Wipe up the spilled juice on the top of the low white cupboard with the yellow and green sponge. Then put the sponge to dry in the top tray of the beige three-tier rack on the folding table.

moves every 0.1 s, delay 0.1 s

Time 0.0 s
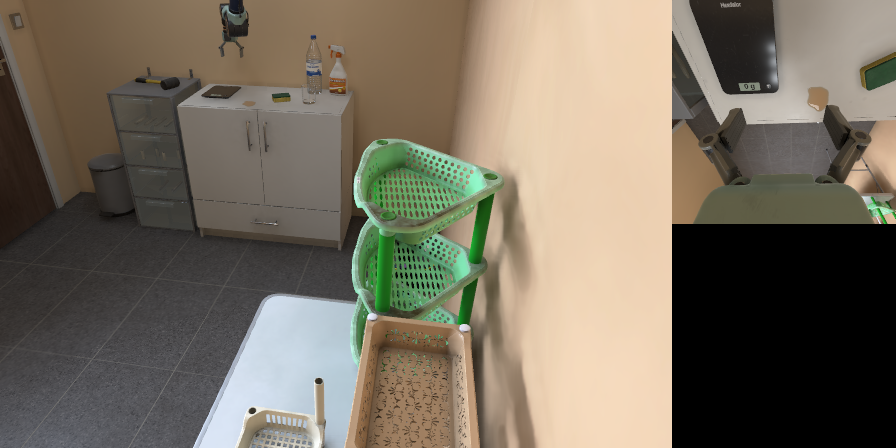C531 R361645930500600500598500483096e385595858

hold
R501501500
R503502499500501500500
R509505497501505499500
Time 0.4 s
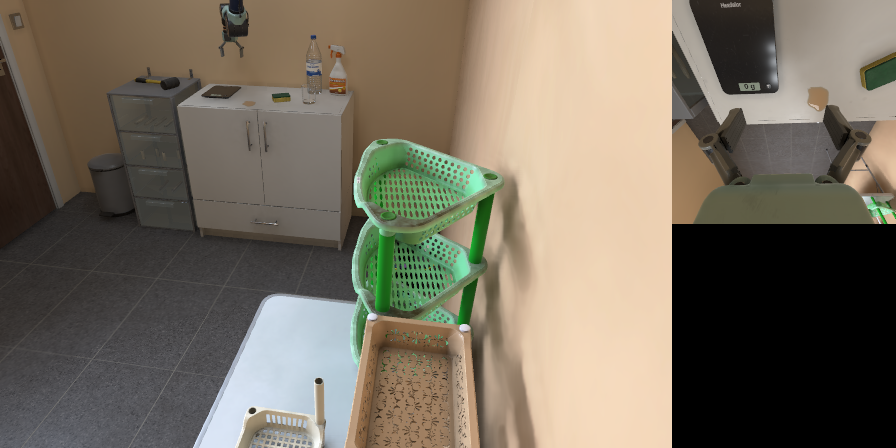C531 R361645930500600500598500483096e385595858

R517509494501509499496
R526513492502512499500
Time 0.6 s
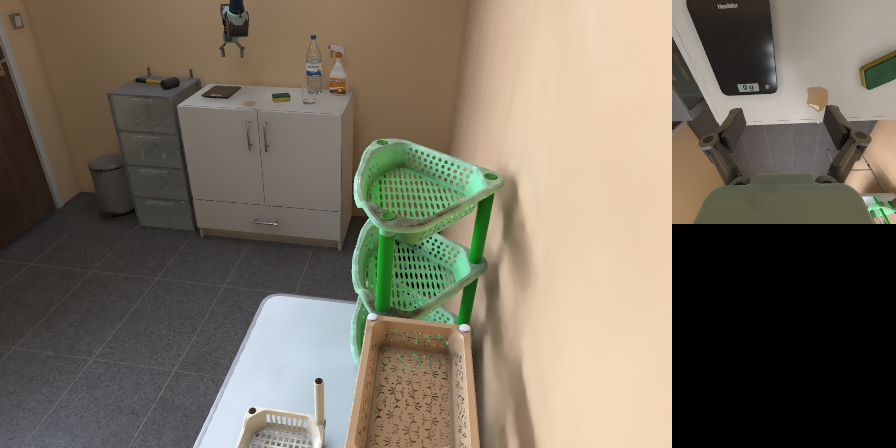C531 R363646930500600501598500480096e386595857

R532516491502515498497
R535518490502517497500
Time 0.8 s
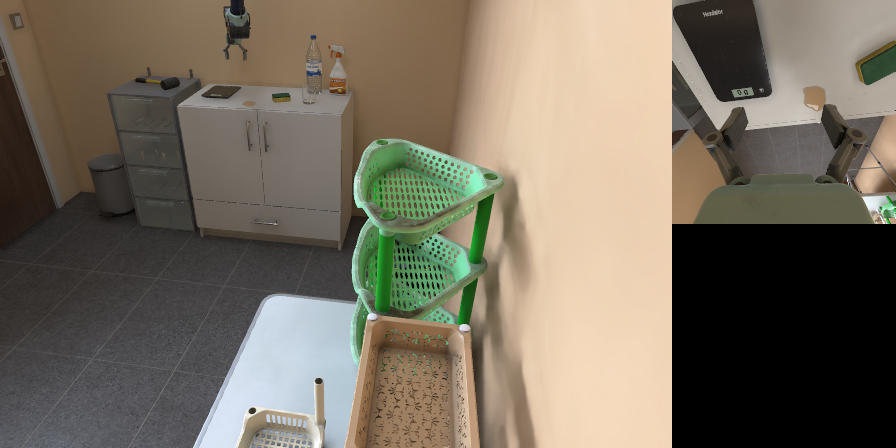C531 R368649928501600502596499471092e388597854

R537519490503518497500
R537519489503518497500
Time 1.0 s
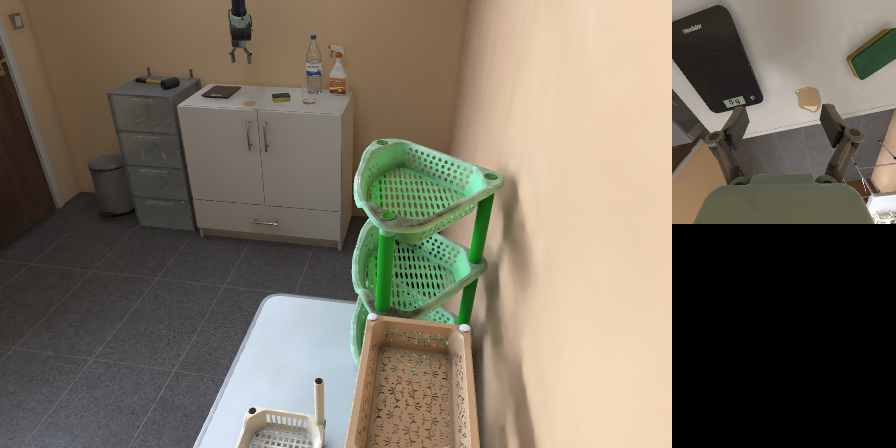C531 R376653926503600503591498459089e391598850

R536518489503517497495
R536518489502517498500
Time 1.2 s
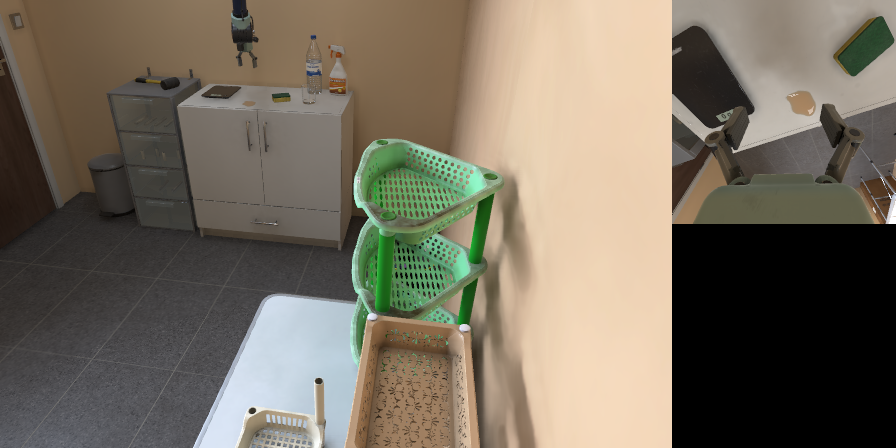C531 R384657924506600504585498447089e393600846

R536518489502517498497
R537519490503518497500
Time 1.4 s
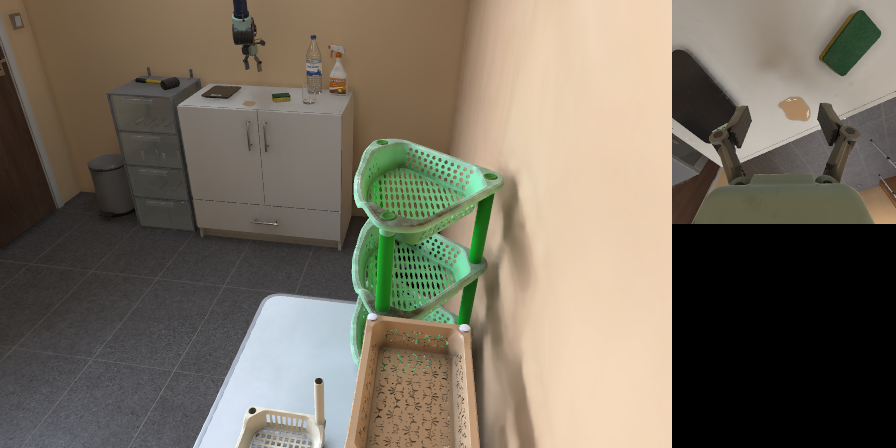C531 R392661921507600505577498436084e395601842

R535519489503517497500
R535519489503517497500
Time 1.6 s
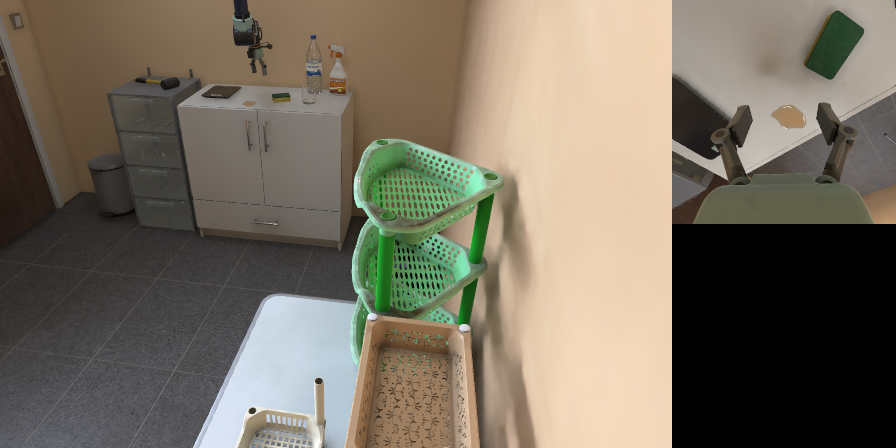C531 R400665919510599506567498426082e397601840

R534519490502517497496
R532520491502517497500
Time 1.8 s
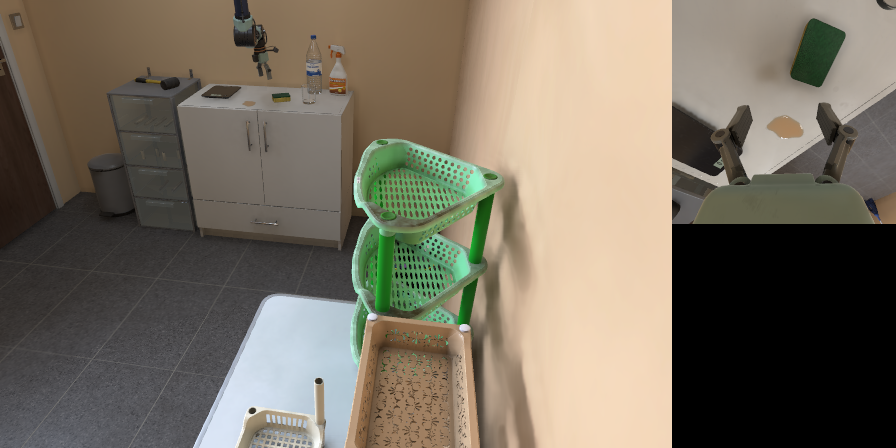C531 R408669917512599506557498418082e398602837

R528521493502516497500
R522522494502514497500
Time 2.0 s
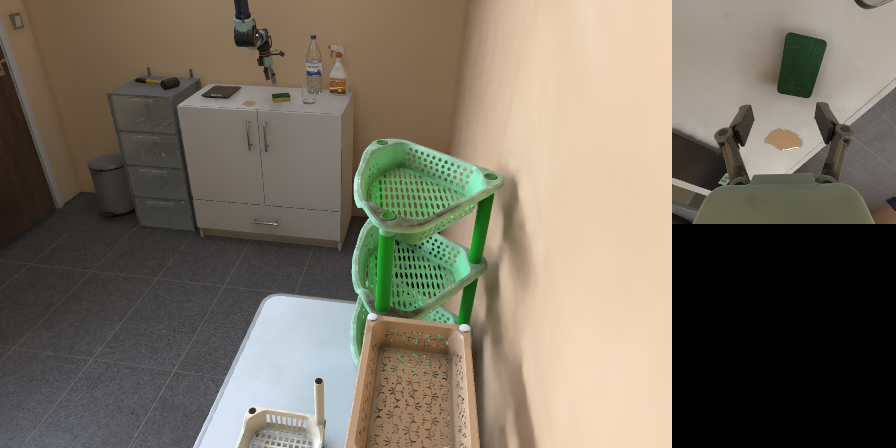C531 R415674915515599506546498411078e399602837

R514519498502511498500
R507514500502508498500
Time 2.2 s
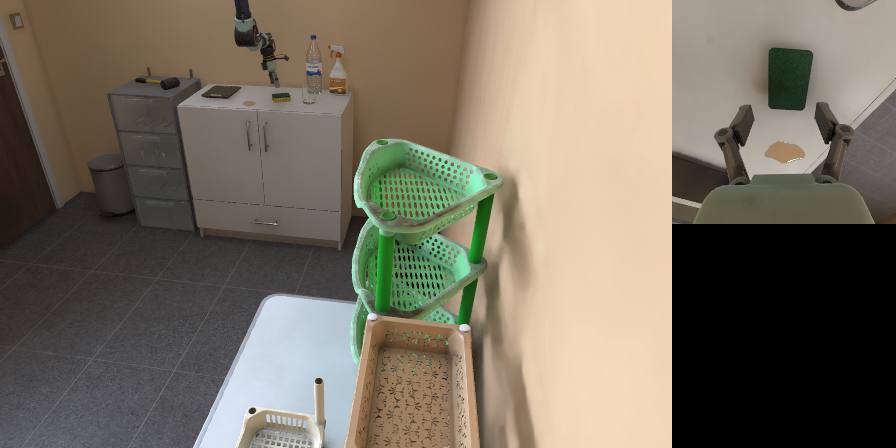C531 R420679913517598505536499407078e400602837

R503508501501504499500
hold
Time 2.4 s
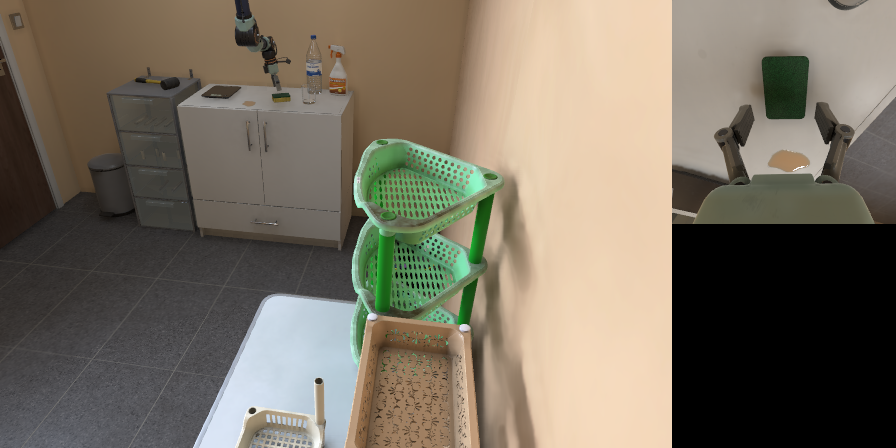C531 R422682913519598505530500405078e400602838

hold
R499500500500500500500
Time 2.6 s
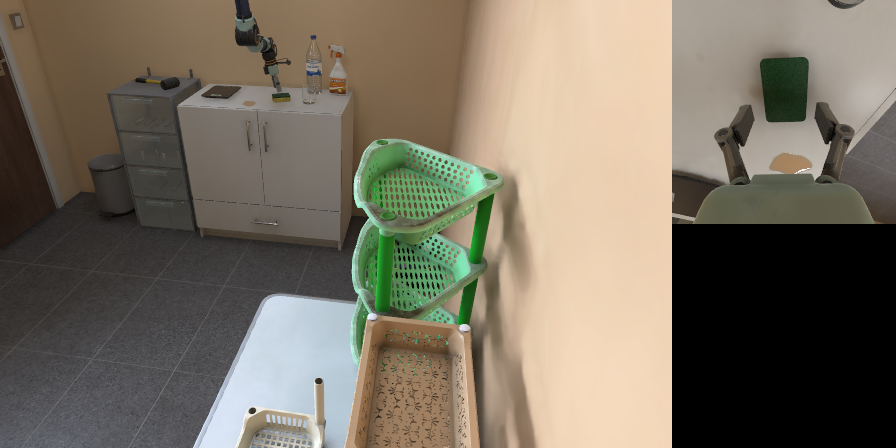C531 R422683913519598505529500404078e400601839

hold
hold
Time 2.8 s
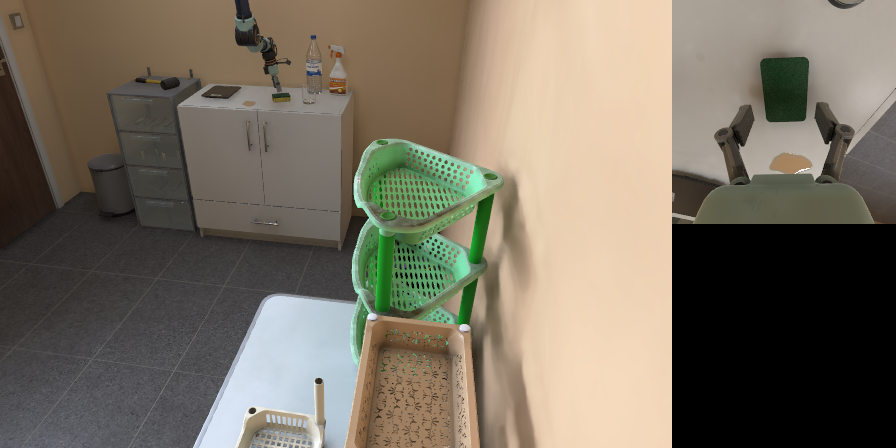C531 R422683913519598505528500404078e400601839

R501501500
R501503500
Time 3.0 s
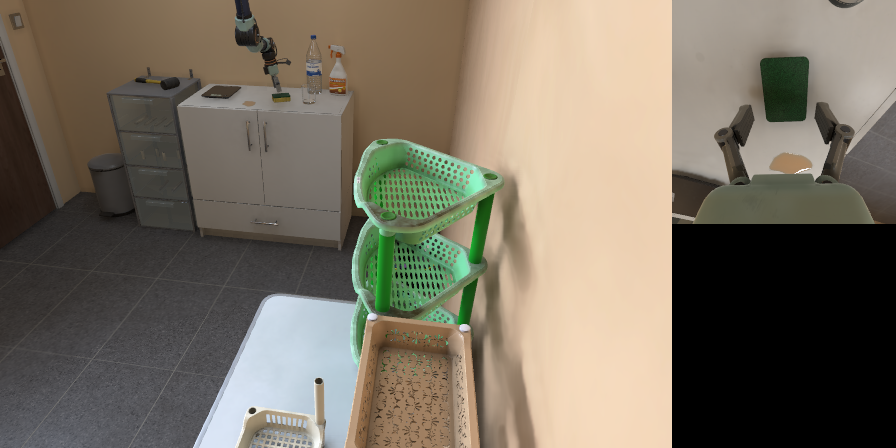C531 R422683913519598505528500404078e400601839

R502509500
R503516500
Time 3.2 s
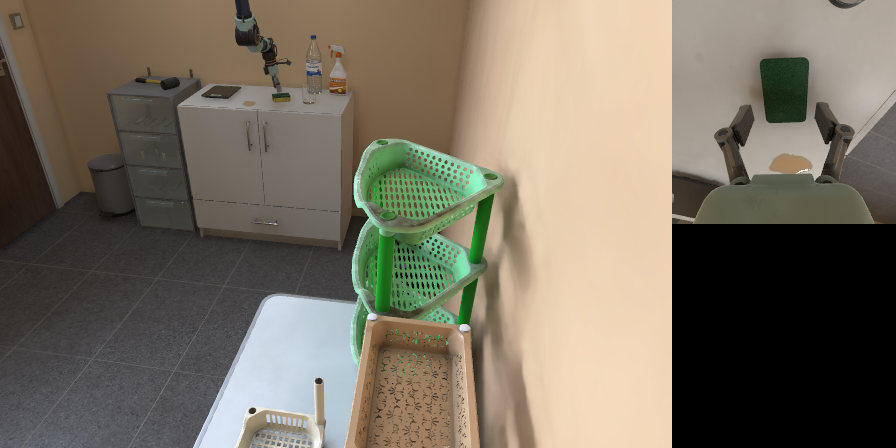C531 R422684913519598505528500404078e400601839

R504519501
R504518501
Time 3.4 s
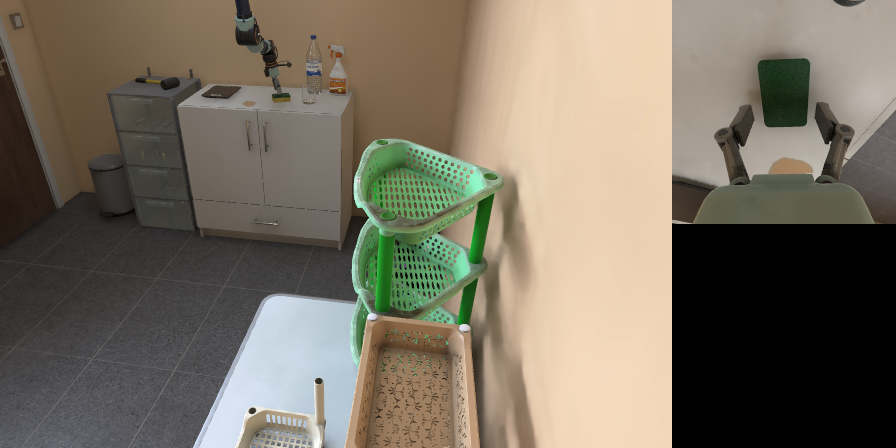C531 R423687913519598505528499404078e400601841

R503514500
R502508500
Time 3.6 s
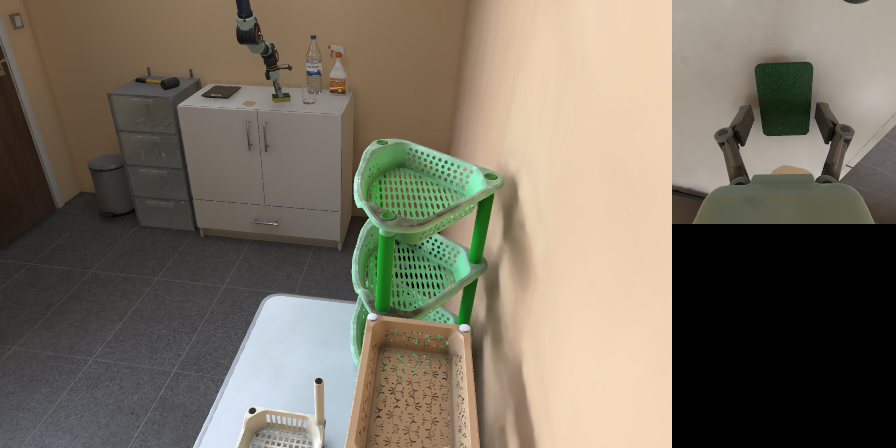C531 R424692914519598505528499404078e401600843

hold
R500501500
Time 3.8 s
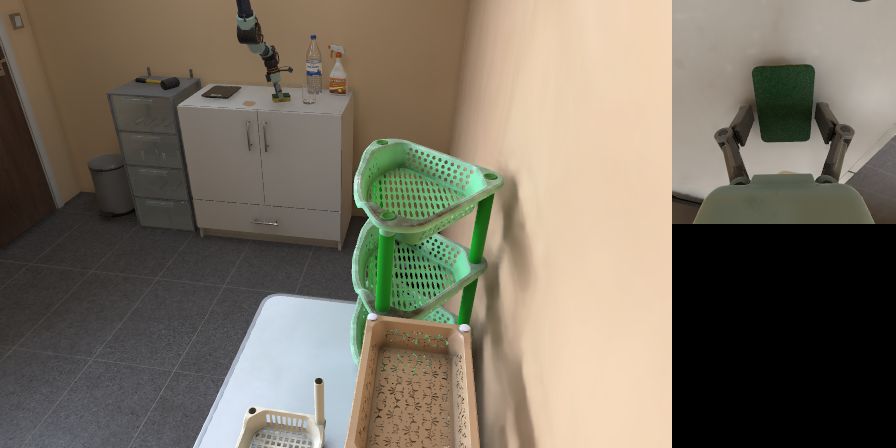C531 R424693914519598505528500404078e401600844

R500500500500500500467
R500500500
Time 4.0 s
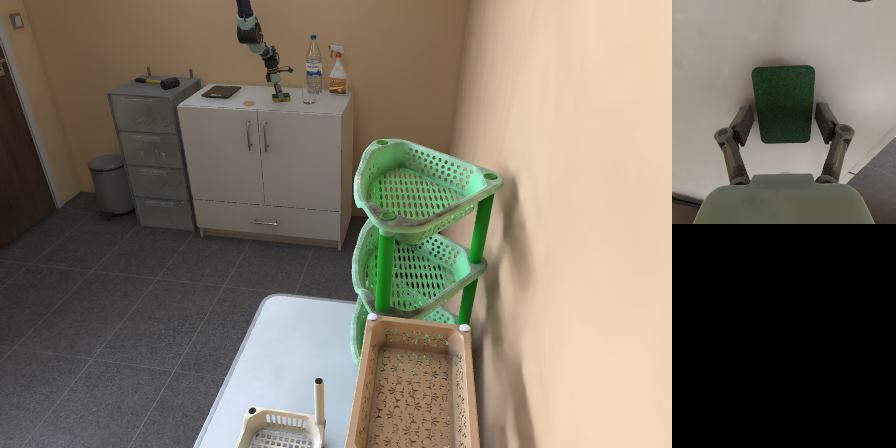C531 R424694914519598505528500404078e401600845

hold
hold
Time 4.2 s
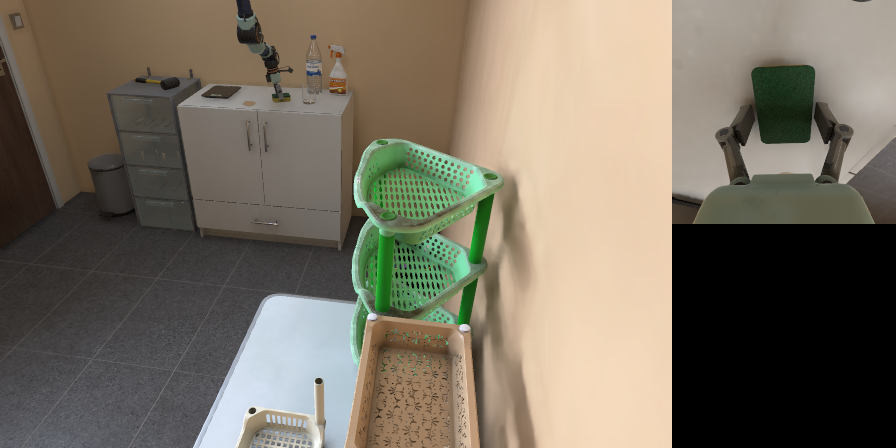C531 R424694914519598505528500404073e401600845

hold
hold
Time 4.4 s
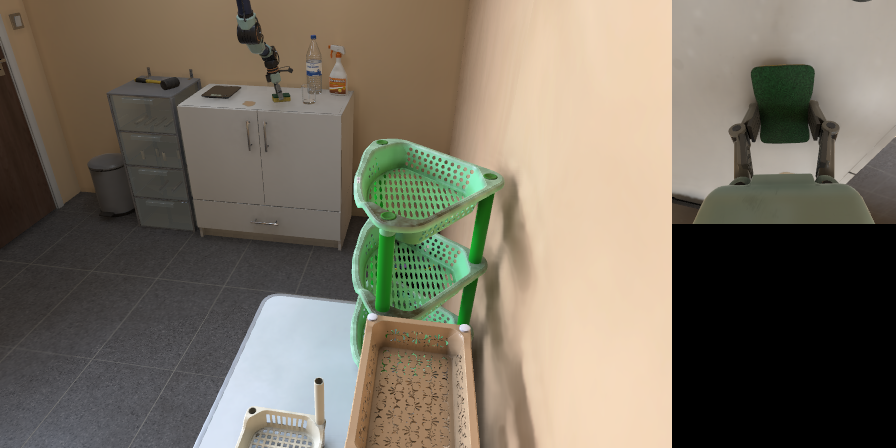C531 R424693914519598505528500404053e401600845

hold
hold
